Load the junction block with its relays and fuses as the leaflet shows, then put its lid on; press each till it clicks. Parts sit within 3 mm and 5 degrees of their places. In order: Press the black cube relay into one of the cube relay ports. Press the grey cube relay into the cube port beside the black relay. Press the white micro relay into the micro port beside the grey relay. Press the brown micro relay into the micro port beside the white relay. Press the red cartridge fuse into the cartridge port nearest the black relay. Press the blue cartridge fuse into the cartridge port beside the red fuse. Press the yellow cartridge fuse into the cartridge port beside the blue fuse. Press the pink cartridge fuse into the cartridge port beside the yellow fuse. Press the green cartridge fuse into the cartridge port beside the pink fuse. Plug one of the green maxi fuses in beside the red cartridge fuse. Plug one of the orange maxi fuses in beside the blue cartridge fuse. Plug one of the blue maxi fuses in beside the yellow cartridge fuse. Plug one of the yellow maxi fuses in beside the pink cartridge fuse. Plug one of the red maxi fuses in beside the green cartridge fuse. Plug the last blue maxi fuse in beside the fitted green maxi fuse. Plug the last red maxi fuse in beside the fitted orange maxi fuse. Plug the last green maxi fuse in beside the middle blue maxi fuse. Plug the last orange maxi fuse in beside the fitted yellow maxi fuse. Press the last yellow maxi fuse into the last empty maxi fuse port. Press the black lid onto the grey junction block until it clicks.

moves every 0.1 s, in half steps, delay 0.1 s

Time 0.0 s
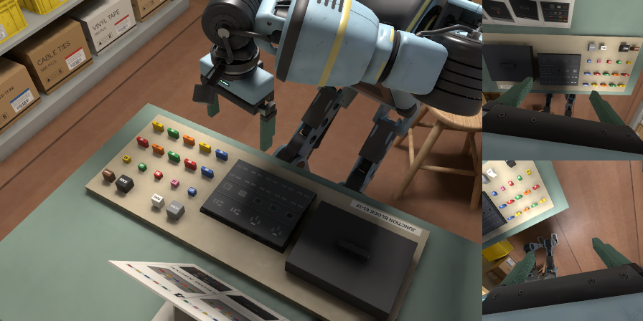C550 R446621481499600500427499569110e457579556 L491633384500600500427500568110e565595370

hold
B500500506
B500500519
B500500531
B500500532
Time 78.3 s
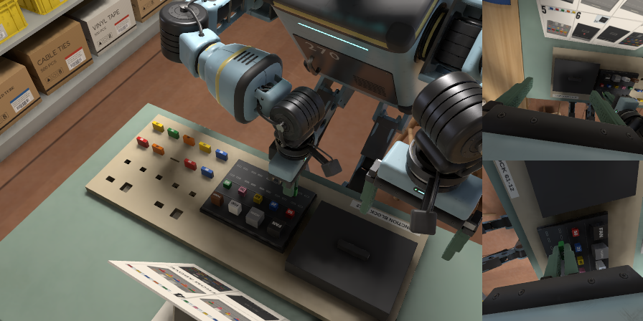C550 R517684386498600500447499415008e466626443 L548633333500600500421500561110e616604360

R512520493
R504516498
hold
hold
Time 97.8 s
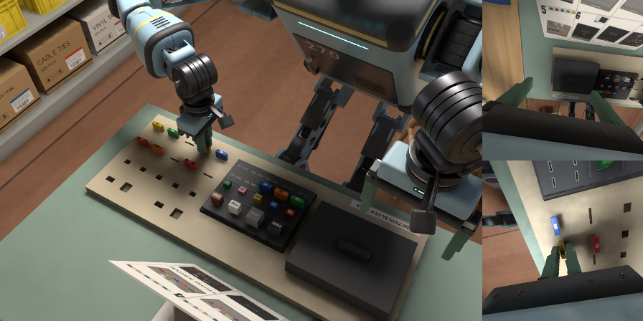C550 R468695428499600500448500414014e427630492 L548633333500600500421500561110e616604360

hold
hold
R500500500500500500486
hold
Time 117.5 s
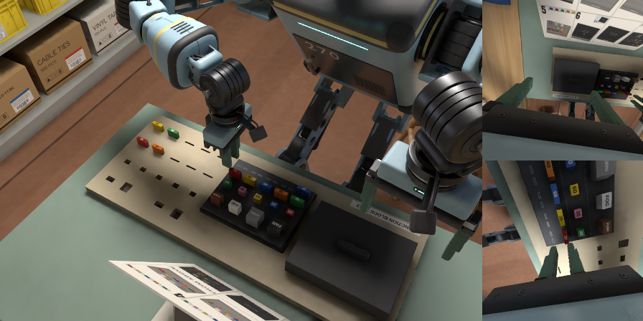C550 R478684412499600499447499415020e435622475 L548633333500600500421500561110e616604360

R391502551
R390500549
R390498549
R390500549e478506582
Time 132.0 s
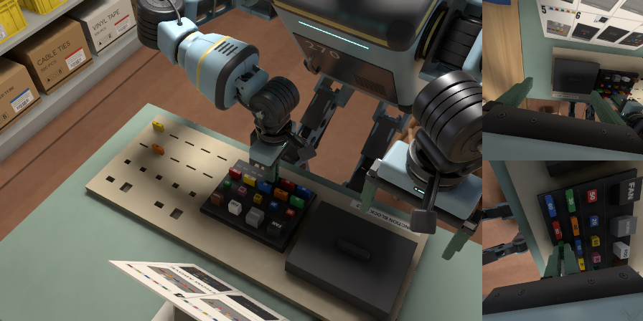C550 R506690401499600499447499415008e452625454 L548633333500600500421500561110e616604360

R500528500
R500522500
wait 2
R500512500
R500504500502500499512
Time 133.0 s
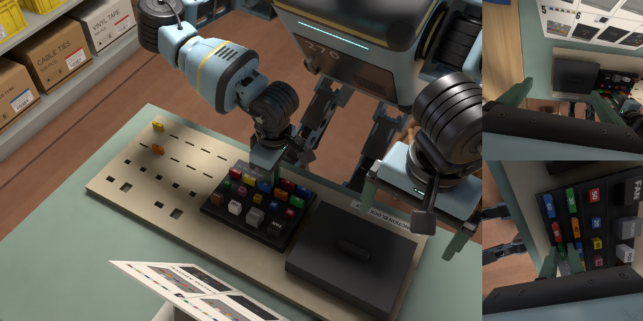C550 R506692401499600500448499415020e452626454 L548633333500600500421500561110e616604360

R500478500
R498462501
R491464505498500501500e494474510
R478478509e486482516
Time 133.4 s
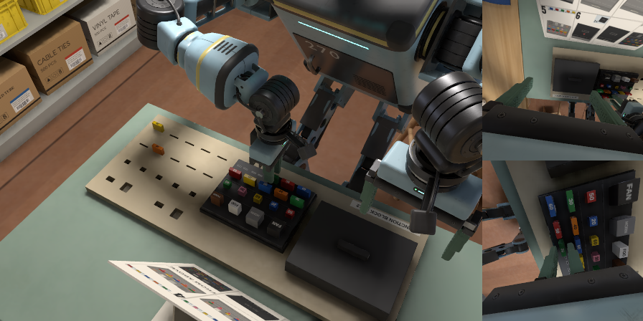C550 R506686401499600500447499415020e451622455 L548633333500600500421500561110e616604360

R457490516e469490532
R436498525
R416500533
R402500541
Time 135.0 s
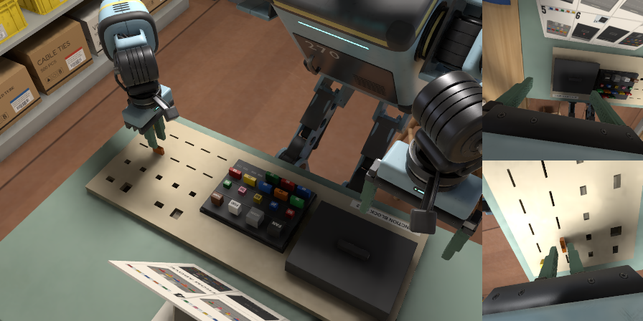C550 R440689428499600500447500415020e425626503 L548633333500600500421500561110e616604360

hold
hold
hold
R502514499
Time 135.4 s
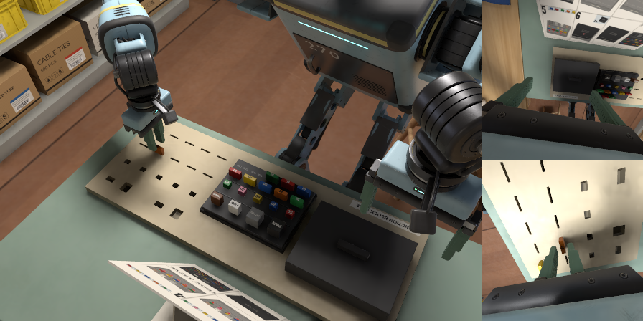C550 R440690428499600500447499415020e425627503 L548633333500600500421500561110e616604360

R502528499502500499494
R500526500
R500514500
R500506500
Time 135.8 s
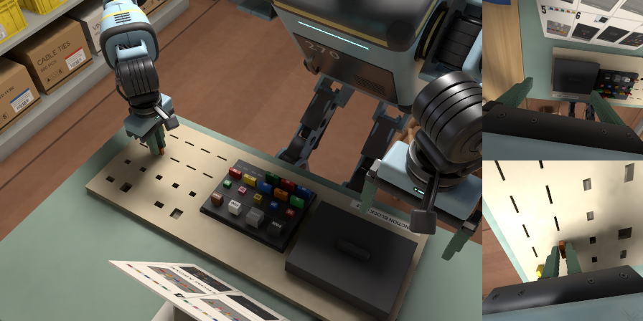C550 R440694428499600501448500415014e425629503 L548633333500600500421500561110e616604360

hold
hold
R500500500500502500486
hold
hold
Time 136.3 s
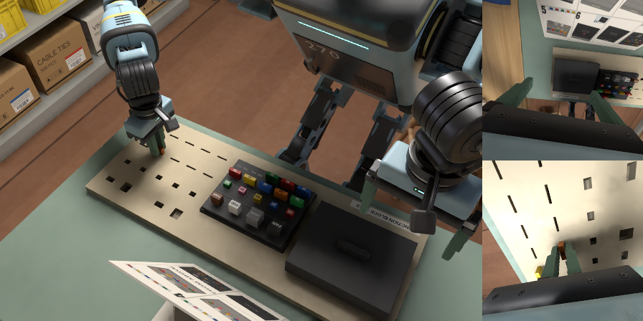C550 R440695428499600501447500415013e425629503 L548633333500600500421500561110e616604360

hold
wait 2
R500490500
R500478500
R500466500
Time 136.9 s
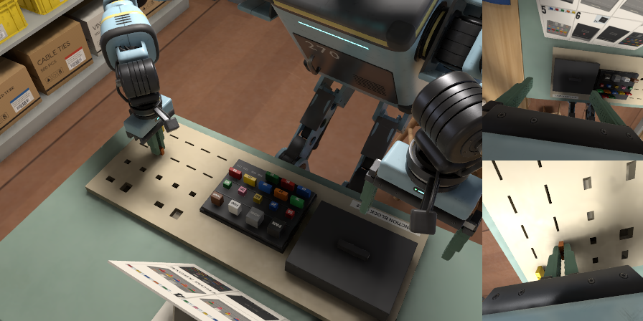C550 R440694428499600501447500415008e425628503 L548633333500600500421500561110e616604360

R502460499e502476499
R512460496
R525464491
R545464483
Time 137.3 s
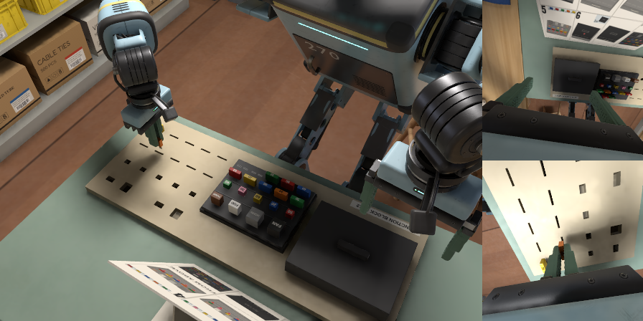C550 R442686428499600501447500415008e425624502 L548633333500600500421500561110e616604360

R566466474
R589478466
R605490460e522486430
R613498458e531486418
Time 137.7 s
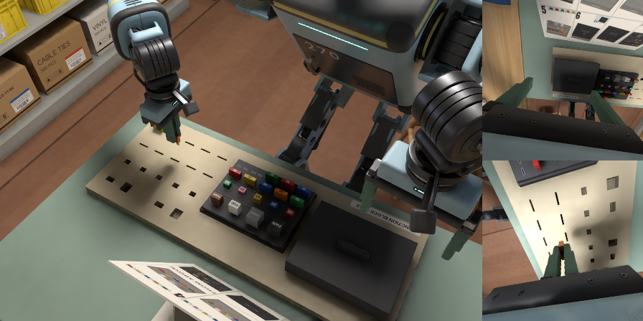C550 R458680421499600501447500415008e429621489 L548633333500600500421500561110e616604360

R613500458e537484417
R612506459
R609506458
R595516465
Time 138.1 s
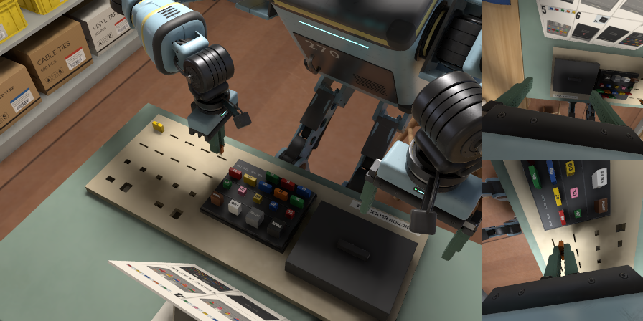C550 R483680412499600501447500415008e439619471 L548633333500600500421500561110e616603360

R574522472
R549524481e529504462
R528524489e519506476
R513520495
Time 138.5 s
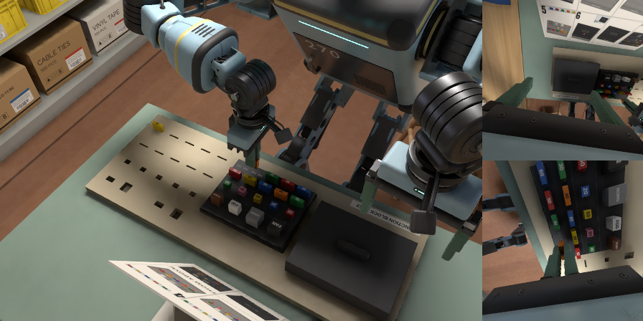C550 R497685406499600500447500415008e445621461 L548633333500600500421500561110e616604360

R502514499
R498508501
R501504502500498500500
hold
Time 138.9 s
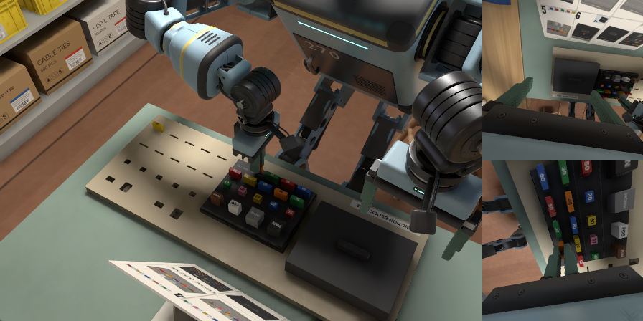C550 R498688406499600500447500415008e445622461 L548633333500600500421500561110e616604360

hold
hold
R499504498
R499508498
R500512500
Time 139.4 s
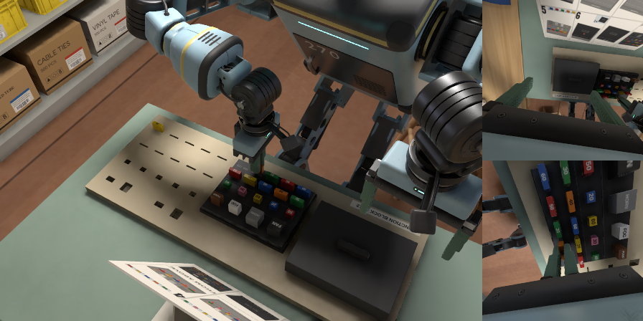C550 R498688406499600500447500415008e446623461 L548633333500600500421500561110e616604360

R498518501
R500526500
R500526500
R500528500
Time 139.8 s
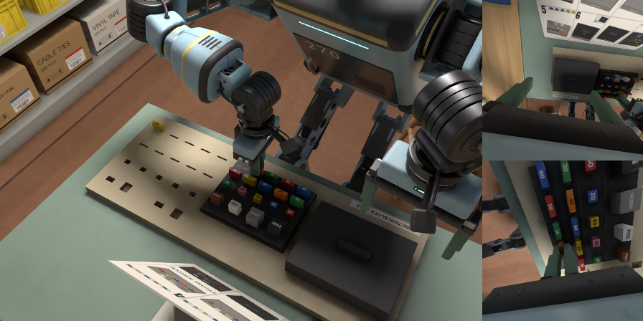C550 R498690406499600500448499415008e445624460 L548633333500600500421500561110e616604360

R500524500
hold
hold
R500512500
R500504500500500500512
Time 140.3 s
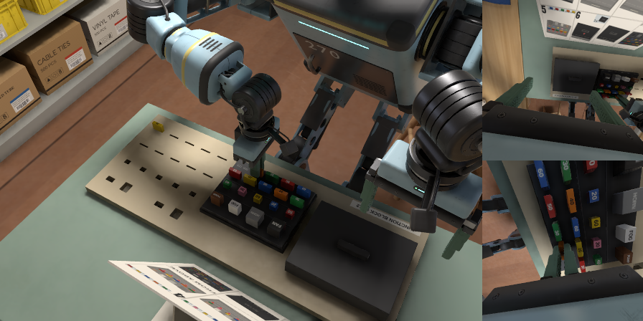C550 R498691406499600500448499415008e445625460 L548633333500600500421500561110e616604360

R500502500
hold
hold
R498496501
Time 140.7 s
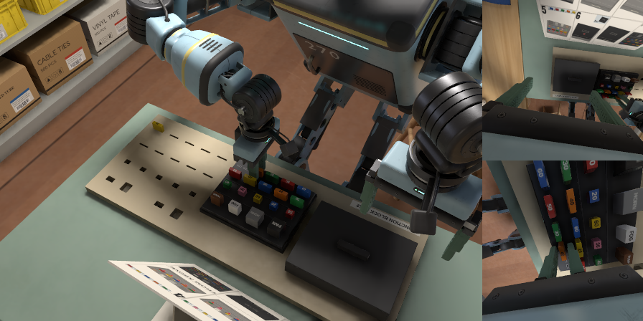C550 R498691406498600500448499415020e445625460 L548633333500600500421500561110e616604360

R498478501
R498460501e502472504
R494464506
R482480512
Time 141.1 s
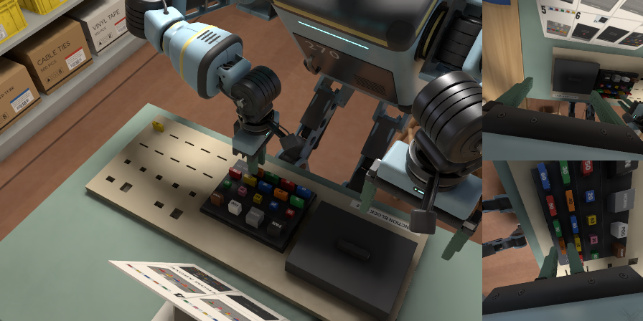C550 R497685406498600500447499415020e445620462 L548633333500600500421500562110e616603361

R461492525
R443496537
R423500552
R408502562e446502590
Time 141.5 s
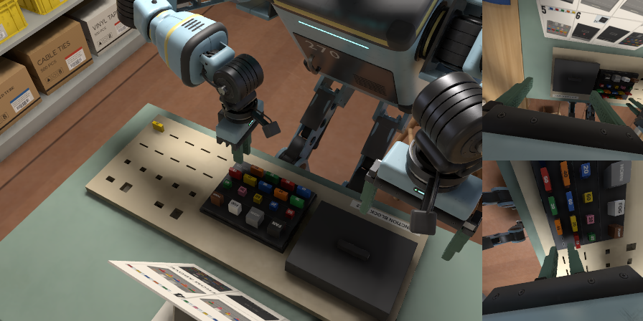C550 R485684415499600500447499415020e436621473 L548633333500600500421500561110e616604360

R403502565e451498601
R403500565e458502604
R403500565e465508605
R405500564e475508602
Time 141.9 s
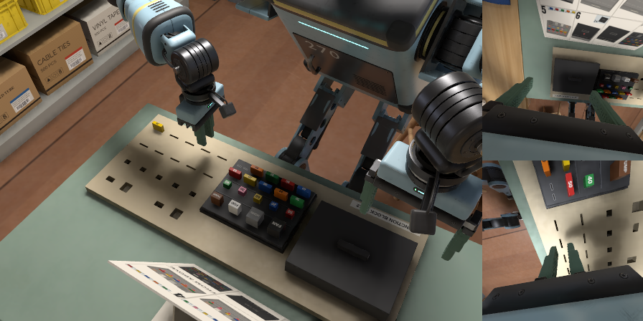C550 R464684429499600500448499415020e427622496 L548633333500600500421500561110e616604360

R404500567e482508602
R405502564e489510599
R418508555
R437516543
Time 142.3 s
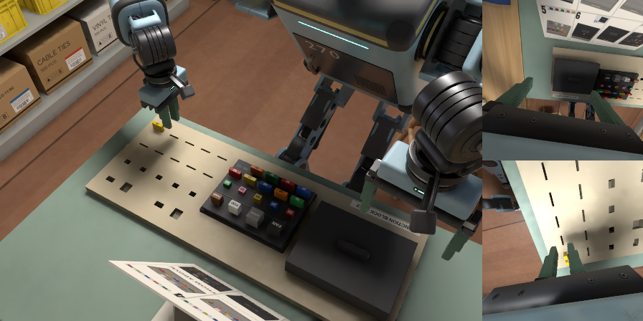C550 R444685443499600500448500415020e424624517 L548633333500600500421500561110e616604360

R458520527
R474522516
R489520508
R496514502
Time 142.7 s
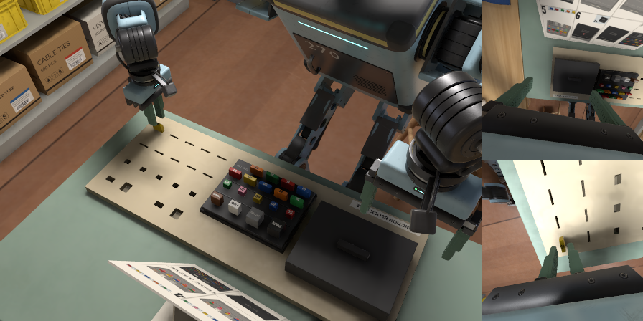C550 R438689447499600500448500415020e424627523 L548633333500600500421500561110e616604360

R500508500
hold
hold
hold
R502514499
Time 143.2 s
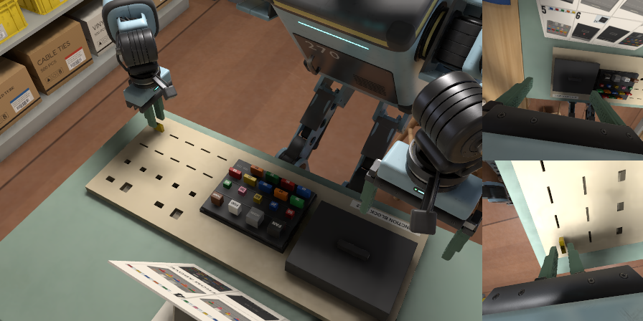C550 R438690447499600501447500415020e424627523 L548633333500600500421500561110e616604360

R502526499500500500494
R502526499
R499516498
hold
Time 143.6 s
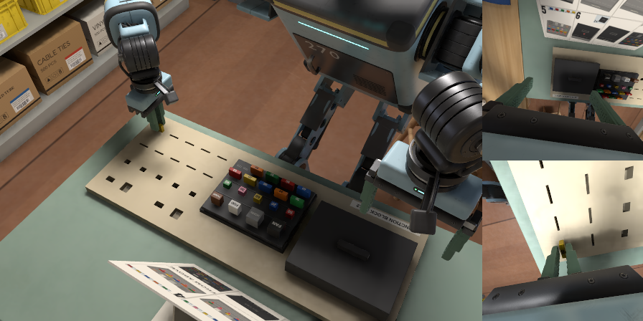C550 R438695447499600501448500415014e424629522 L548633333500600500421500561110e616604360

hold
R500500500500502500486
hold
R500500500500500500500
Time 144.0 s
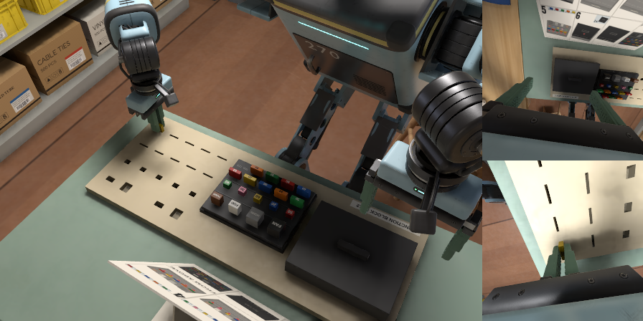C550 R438695447499600501447500415008e424629522 L548633333500600500421500561110e616604360

hold
hold
hold
R500490500
R500478500
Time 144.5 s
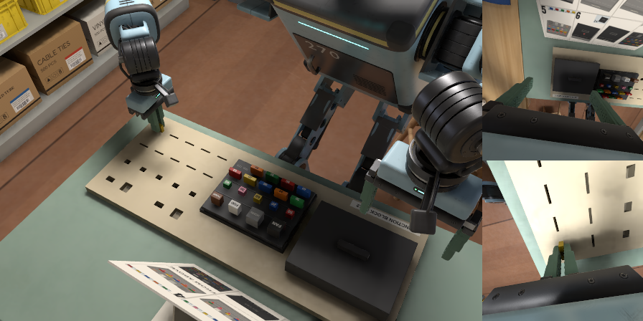C550 R438695447499600501447500415008e424629522 L548633333500600500421500561110e616604360

R500466500
R502460499e501480502
R511460494e501480493
R522462486e501482481
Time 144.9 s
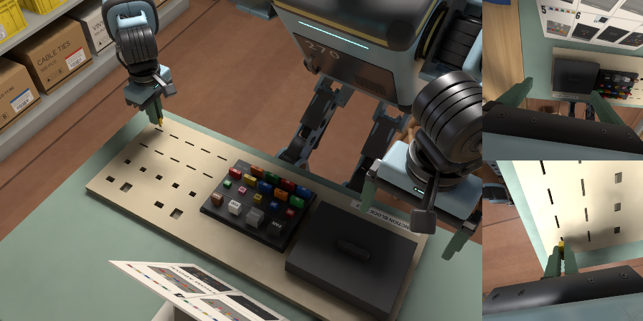C550 R438687447499600500447500415008e424627522 L548633333500600500421500561110e616604360

R541466471e501478463
R559466457
R580478446
R595490436
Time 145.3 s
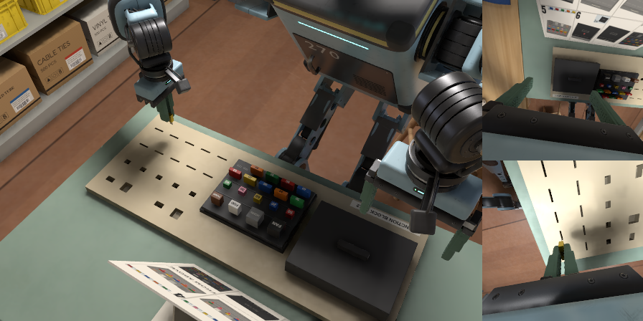C550 R451680438499600500447500415008e425621510 L548633333500600500421500561110e616604360

R601498430e520484392
R603500429e529482389
R601504430e536490393
R598508432e544496395
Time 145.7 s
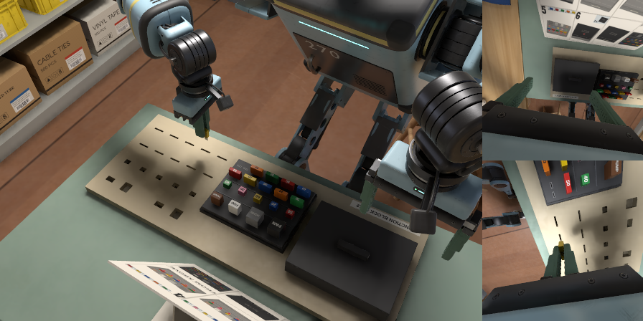C550 R471679424498600501447500415008e429618491 L548633333500600500421500561110e616603360

R584516444
R567522455
R543524470
R525524482
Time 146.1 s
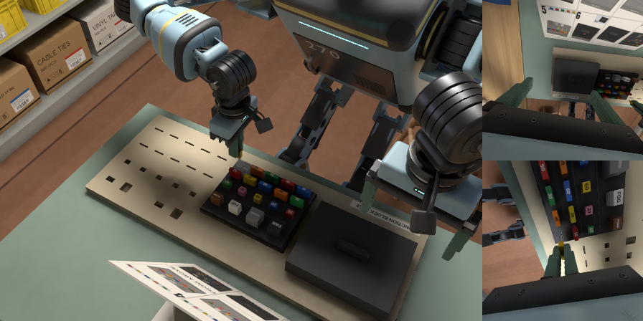C550 R489684412498600500447499415008e439620470 L548633333500600500421500561110e616604360

R511520492
R504514498
R500508500
hold
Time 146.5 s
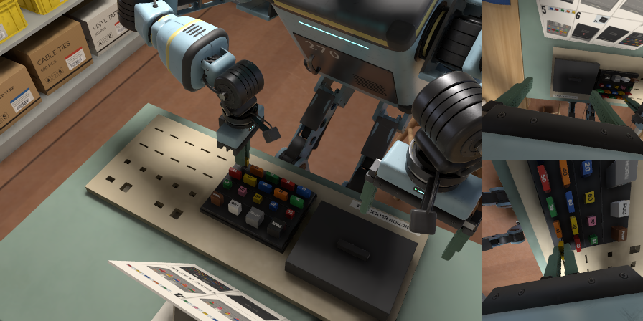C550 R490687411499600500447499415008e440622468 L548633333500600500421500561110e616604360

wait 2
R498502501
R498506501
R500510500
R500512500
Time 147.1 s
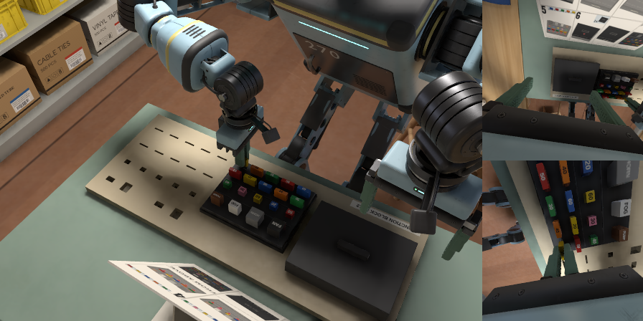C550 R490688411499600500447499415008e440623468 L548633333500600500421500561110e616604360

R500516500
R500524500
R500526500
R500528500
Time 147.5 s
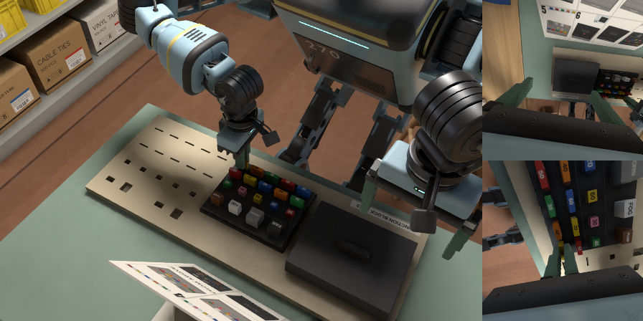C550 R490690411498600500447499415008e440624468 L548633333500600500421500561110e616604360

R500522500
hold
hold
R500512500e500498500 L497510504500508500480
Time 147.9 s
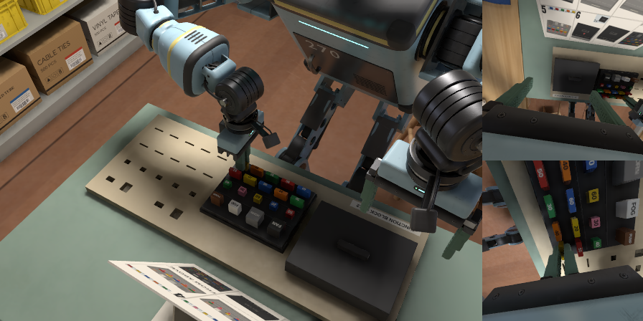C550 R490691411498600500447499415008e440624468 L548633333500600500421500561110e616604360

R500504500502500499512 L495520512500518500460
R500502500 L492530520500532500500
R500496500 L491540530500544500460
R500478500 L488554541500556500473
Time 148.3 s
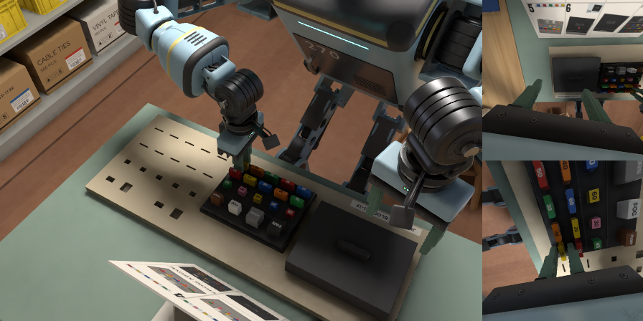C550 R490691411499600500447500415020e440624467 L547640338500600500437500578063e618607359

R498458501 L487564543502564499471e511522494
R488450502498500501500 L487570543502568499500
R475450504498500501524 L487570543501568502500
R459444508 L488572541501568502500
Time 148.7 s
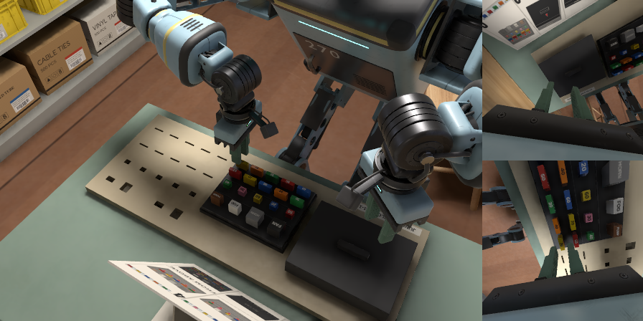C550 R487681412498600500447499415027e439619470 L544655347500600500483500599034e619613358

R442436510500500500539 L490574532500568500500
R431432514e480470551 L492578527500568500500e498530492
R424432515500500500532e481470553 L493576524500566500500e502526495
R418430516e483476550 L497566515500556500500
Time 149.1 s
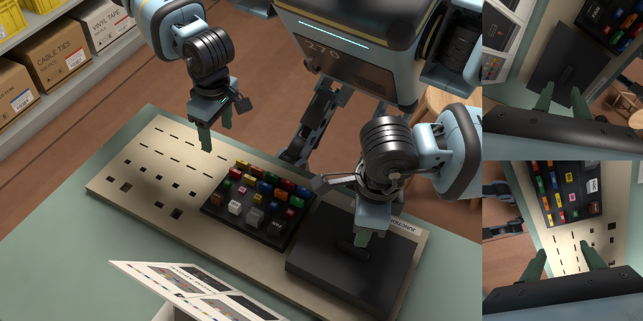C550 R473667415498600499447499415080e434613481 L542671354500600500534500594034e619620356

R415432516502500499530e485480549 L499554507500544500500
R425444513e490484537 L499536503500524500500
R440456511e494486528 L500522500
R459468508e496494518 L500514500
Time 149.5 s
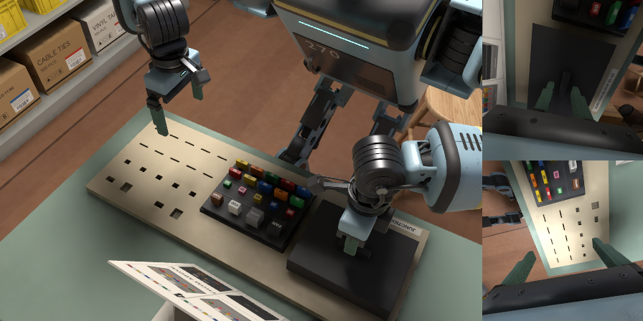C550 R457654418499600500447500415110e432609490 L542680355500600500553500585034e619623356

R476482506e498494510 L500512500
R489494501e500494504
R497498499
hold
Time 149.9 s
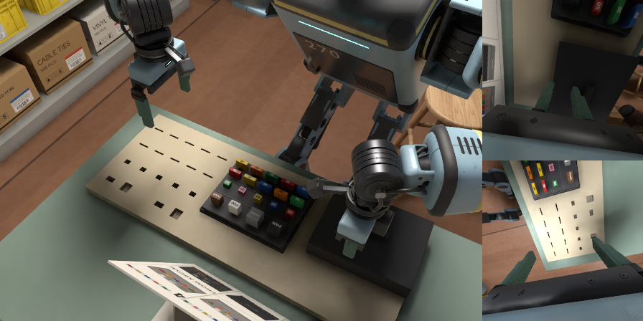C550 R454652419499600500447500415110e431608491 L542681355500600500552500585034e619624356

hold
L514502513
L528502528500498500500
L550504548500496500500
